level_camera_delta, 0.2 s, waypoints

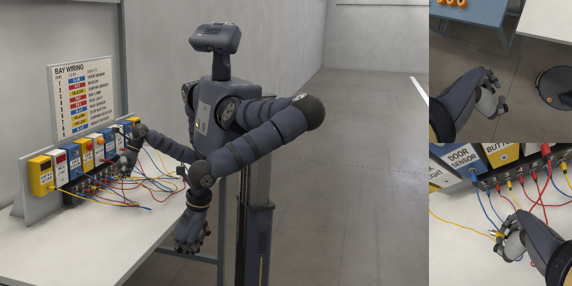R -387 668 1663, -5 60 -80, -54 66 52, 2, tips 19 34 107, 19 56 109, 7 45 63, -10 43 56, -22 42 51. L -33 594 1018, 38 84 38, 74 -53 42, 10, tips 17 -29 107, 17 -65 108, 7 -43 74, -10 -40 66, -21 -39 59. Base. Camera 803, 1 29 96, 100 -2 0

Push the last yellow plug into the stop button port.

R478484511498525499498t502521487i504479486m500500501r500499501l500500500 L500500500500500500501t500501499i500500500m500499500r500500500l500500500 B500500500
